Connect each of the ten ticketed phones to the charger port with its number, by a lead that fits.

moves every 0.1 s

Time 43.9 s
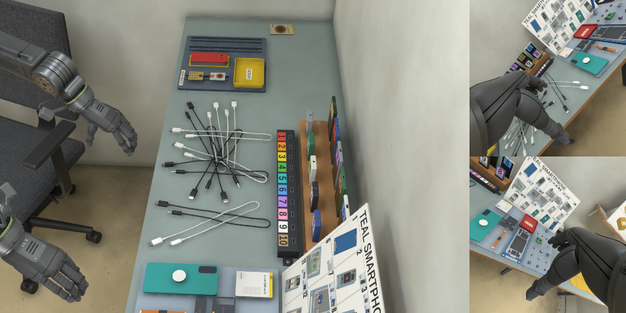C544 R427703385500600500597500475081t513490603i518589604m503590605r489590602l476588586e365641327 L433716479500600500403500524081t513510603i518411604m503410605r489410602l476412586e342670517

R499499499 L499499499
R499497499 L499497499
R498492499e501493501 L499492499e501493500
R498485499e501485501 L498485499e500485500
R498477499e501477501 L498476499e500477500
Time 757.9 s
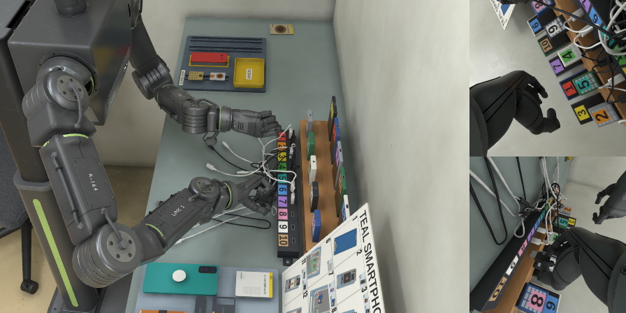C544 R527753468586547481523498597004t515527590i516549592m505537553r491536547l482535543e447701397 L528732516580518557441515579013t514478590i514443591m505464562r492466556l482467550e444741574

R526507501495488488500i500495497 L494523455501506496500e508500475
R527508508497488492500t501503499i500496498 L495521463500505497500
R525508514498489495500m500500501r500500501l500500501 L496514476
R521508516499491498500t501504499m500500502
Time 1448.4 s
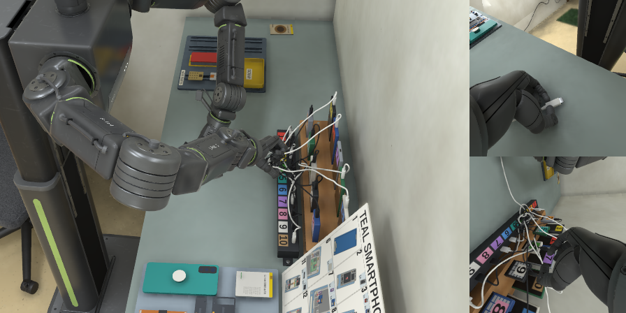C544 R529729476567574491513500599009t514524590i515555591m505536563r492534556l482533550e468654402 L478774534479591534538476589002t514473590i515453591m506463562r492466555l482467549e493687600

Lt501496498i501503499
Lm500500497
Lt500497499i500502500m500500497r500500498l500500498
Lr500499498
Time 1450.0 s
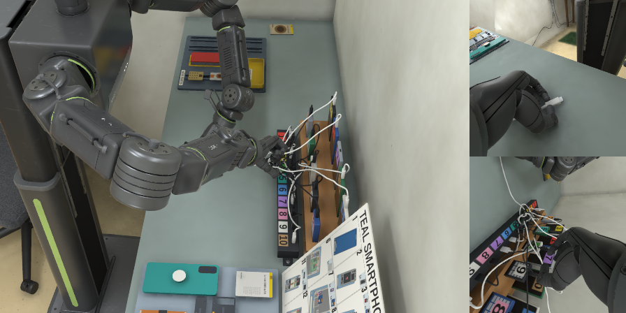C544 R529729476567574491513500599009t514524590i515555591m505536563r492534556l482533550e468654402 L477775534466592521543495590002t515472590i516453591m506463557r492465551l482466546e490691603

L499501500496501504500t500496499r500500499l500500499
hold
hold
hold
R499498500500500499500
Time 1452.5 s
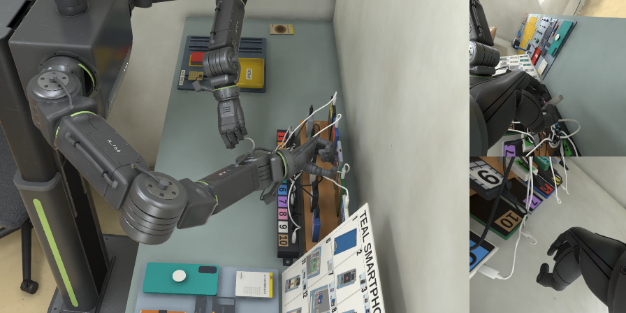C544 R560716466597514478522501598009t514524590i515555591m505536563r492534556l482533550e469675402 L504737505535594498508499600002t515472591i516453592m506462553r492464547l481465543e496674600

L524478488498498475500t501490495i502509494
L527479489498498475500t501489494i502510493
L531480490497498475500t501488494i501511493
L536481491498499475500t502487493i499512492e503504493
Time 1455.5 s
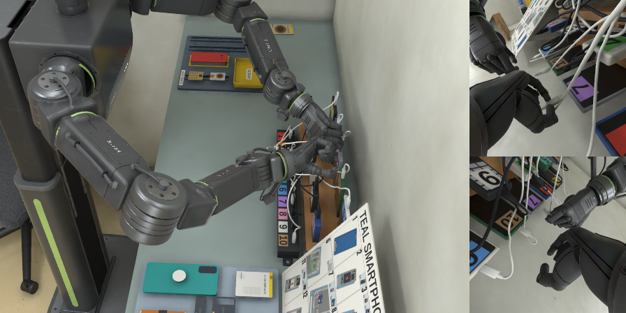C544 R560716466597514478522500598009t514524590i515555591m505536563r492534556l482533550e468675402 L568725496593537496504500600001t515472591i516453592m506462553r492464547l481465543e500685586

hold
hold
hold
hold
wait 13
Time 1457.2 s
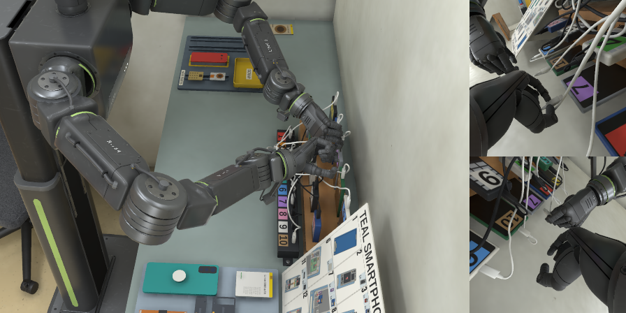C544 R560716466597514478522500598009t514524590i515555591m505536563r492534556l482533550e469675402 L568725496593537496504500600001t515472591i516453593m506462553r492464547l481465543e500685586

hold
hold
hold
hold
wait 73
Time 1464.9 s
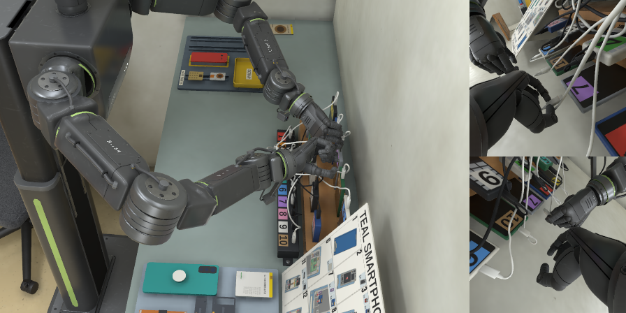C544 R560716466597514478522500598009t514524590i515555591m505536563r492534556l482533550e469675402 L568725496593537496504500600001t515472591i516453593m506462553r492464547l481465543e500685586

hold
hold
hold
hold
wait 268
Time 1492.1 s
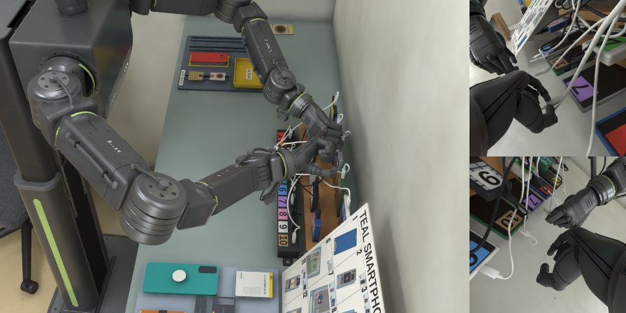C544 R560716466597514478522500598009t514524590i515555591m505536563r492534556l482533550e469675402 L568725496593537496504500600001t515472591i516453593m506462553r492464547l481465543e500685586

L499499501499500498500
L500499501498501497500
L500500501498501495500
L500500500497502493500
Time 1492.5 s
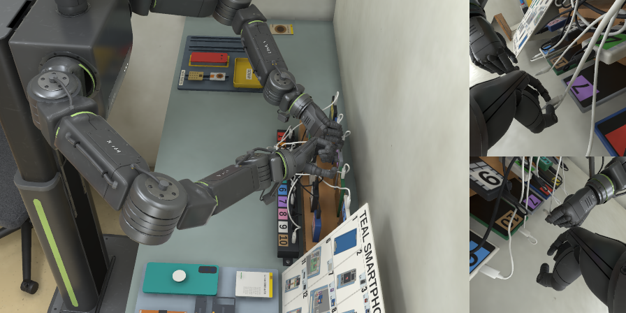C544 R560716466597514478522500598009t514524590i515555591m505536563r492534556l482533550e469675402 L568725496594534495505501600001t515472591i516453593m506462553r492464547l481465543e499687587

L499502500497502491500
L499502500496502491500
L499502501497501491500
L499502501497501493500
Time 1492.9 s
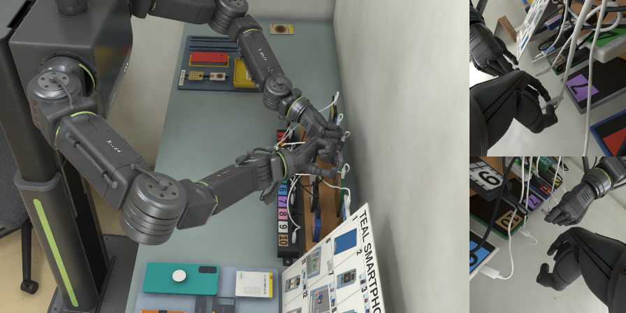C544 R560716466597514478522500598009t514524590i515555591m505536563r492534556l482533550e469675402 L568726496597525492507504600001t515472591i516453593m506462553r492464547l481465543e496694588

L499501501498501494500
L499501501498501496500
L499501500499501496500
L499502500
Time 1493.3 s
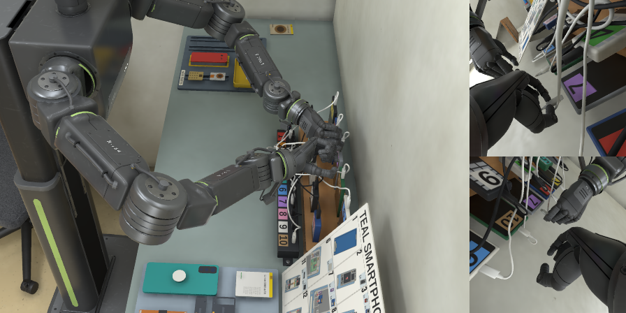C544 R560716466597514478522500598009t514524590i515555591m505536563r492534556l482533550e469675402 L568726496598520490509506599001t514472591i516453593m506462553r492464547l481465543e494699588

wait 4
L499499501
hold
hold
L499500501500501500500
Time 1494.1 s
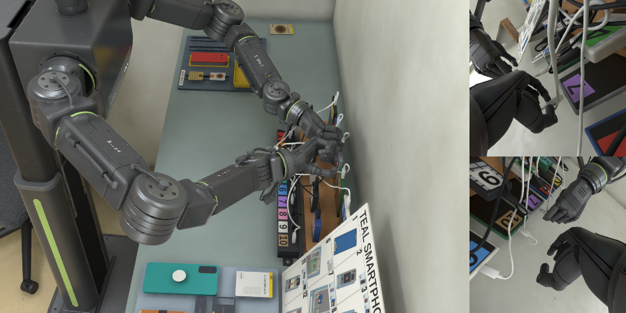C544 R560716466597514478522500598009t514524590i515555591m505536563r492534556l482533550e469675402 L568727496598519490509506599001t514472591i516453593m506462553r492464547l481465543e493700588

L499500501501502500500
L499501501
L499501501501502500500
hold
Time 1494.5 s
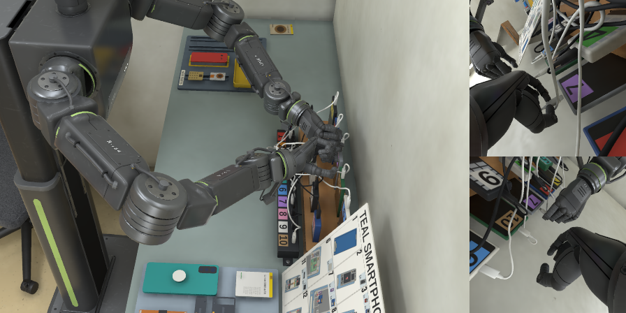C544 R560716466597514478522500598009t514524590i515555591m505536563r492534556l482533550e469675402 L568727496597519488511505599001t514472591i516453593m506462553r492464547l481465543e493700588

hold
hold
L498499500500501500500i501508496
L498500500t501492496i501508495
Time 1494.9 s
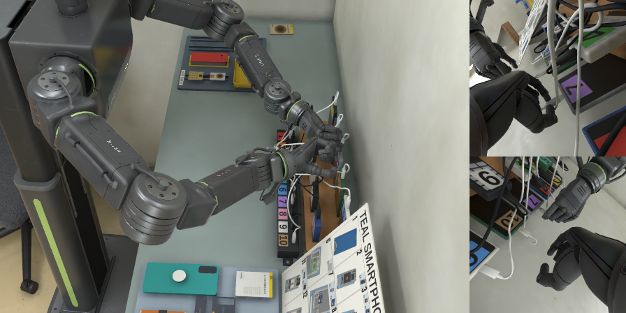C544 R560716466597514478522500598009t514524590i515555591m505536563r492534556l482533550e469675402 L568728496597519487512504599001t514472591i517453593m506462553r492464547l481465543e493700588

L498500501500502500500
L499501501i500508495
hold
L499501501
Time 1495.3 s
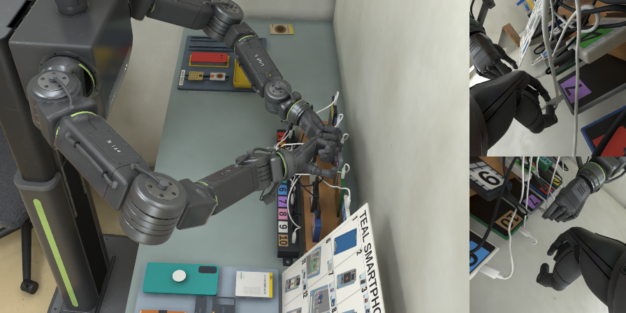C544 R560716466597514478522500598009t514524590i515555591m505536563r492534556l482533550e469675402 L568728496597520486513504599001t514472591i516453592m506462553r492464547l481465543e493701588

L499501500500502500500
L499501501500503500500
L499501501500500500500e502498499
L499501501500495500500
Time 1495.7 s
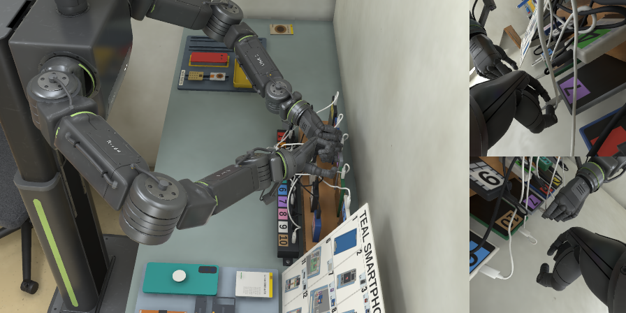C544 R560716466597514478522500598009t514524590i515555591m505536563r492534556l482533550e469675402 L568728496597520485515504599001t514472591i516453592m506462553r492464547l481465543e493701589

L499500500500496500500t501491496i501509495
L499500500500500500500t502489495i502510494
Lt502492496i502508495
hold
